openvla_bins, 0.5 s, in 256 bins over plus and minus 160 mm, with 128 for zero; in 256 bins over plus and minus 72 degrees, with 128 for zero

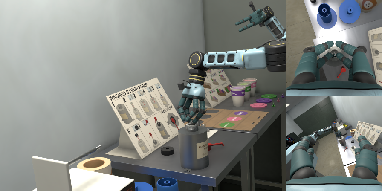R 533 -375 1863, -60 30 -75, -65 37 67, 112, tips 19 -66 131, 19 66 131, -19 66 131, -19 -66 131. L 172 88 1399, -20 98 -3, -65 -10 75, 3, tips 19 10 129, 19 -9 129, -19 -14 130, -19 14 130. Base. Camera 1389, -9 -97 -21

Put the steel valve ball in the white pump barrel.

128 128 128 128 128 128 255 128 128 128 128 128 128 128 128 128 128 128 128 130 112 139 128 128 128 77 128 142 130 128 113 130 128 113 131 128 143 130 128 128 128
